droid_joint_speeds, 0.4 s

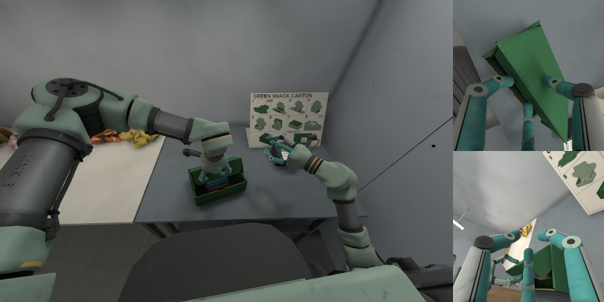R joints 1 27 13 125 -123 59 -45, 504 -241 1030, 81 58 -8, -7 -4 -100, 32, tips 0 -24 147, 21 13 146, -20 12 146. L joints 101 8 -110 110 -128 91 89, 455 -8 956, 27 7 -96, 94 20 27, 57, tips 0 37 147, 31 -19 147, -31 -19 147. Torso joints 398. Base. Head -8 46. Camera 104 -13 1434, 69 -9 -72, -14 -99 0

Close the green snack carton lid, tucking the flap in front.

[0.00, 0.00, 0.00, 0.00, 0.00, 0.00, 0.00, 0.78, 0.000, 0.000, 0.000, 0.000, 0.000, 0.000, 0.000, 0.000, 0.000, -0.06, -0.33, -0.33, 0.22, -0.62, 0.28, 0.59, 0.78, 0.000, -0.006, -0.002, -0.009, 0.003, -0.002, 0.009, 0.004, -0.004, 0.000, 0.000, 0.000, 0.000, 0.00, 0.00]
